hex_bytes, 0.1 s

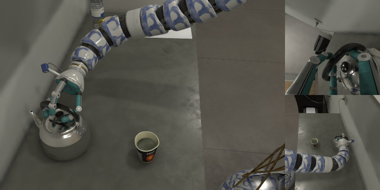R -260 612 568, -32 24 -91, 8 97 23, 35, tips 0 -7 146, 30 18 147, -28 21 146. Camera 1529, 0 69 72, 100 0 0

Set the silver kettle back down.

800800800800800800A828007C3817800800800800800800
